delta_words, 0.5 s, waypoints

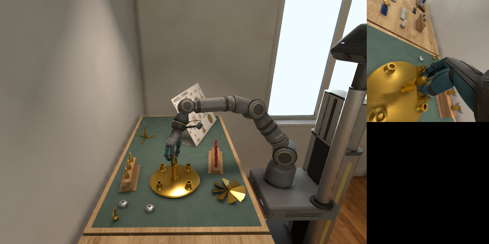R -46 488 749, 0 100 0, -58 0 -81, 23, tips 13 20 105, 20 55 106, 5 58 105. Base. Camera 1414, -1 40 92, 100 1 0

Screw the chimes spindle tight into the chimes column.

R right 0 ccw 3 close 21t502522493i498488497m500489497 B500500500
